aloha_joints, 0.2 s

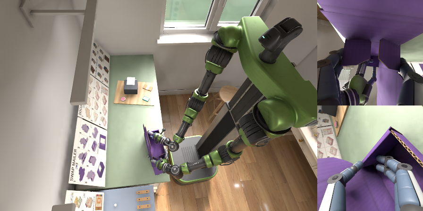R joints -49 10 53 -85 -90 -75, 470 -89 57, 41 -60 -69, -63 36 -69, 29, tips 0 -24 146, 12 23 147, -12 21 147. L joints 5 -10 77 -106 40 -27, 436 70 41, 6 -81 -59, 100 9 -2, 120, tips 0 74 144, 12 -62 147, -12 -63 149. Torso joints 776. Base. Camera 591 453 1387, -15 -51 -85, -98 18 6
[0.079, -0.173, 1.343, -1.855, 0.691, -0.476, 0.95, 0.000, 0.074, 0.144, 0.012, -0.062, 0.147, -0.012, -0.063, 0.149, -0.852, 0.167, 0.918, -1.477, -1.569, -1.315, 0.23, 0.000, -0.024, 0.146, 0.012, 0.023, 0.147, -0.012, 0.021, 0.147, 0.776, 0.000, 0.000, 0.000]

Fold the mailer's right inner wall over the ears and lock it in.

[0.080, -0.172, 1.342, -1.853, 0.692, -0.482, 0.83, 0.000, 0.063, 0.148, 0.012, -0.046, 0.149, -0.012, -0.057, 0.151, -0.779, -0.014, 1.286, -1.325, -1.400, -1.289, 0.08, 0.000, -0.004, 0.141, 0.012, 0.021, 0.147, -0.012, 0.021, 0.147, 0.775, 0.000, 0.000, 0.000]
